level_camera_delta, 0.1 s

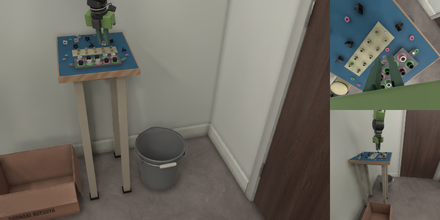R -235 551 1236, 6 99 11, 96 -3 -29, 19. Camera 1401, 2 58 81, 100 -4 0

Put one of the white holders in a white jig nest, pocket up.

R488500474484489503496
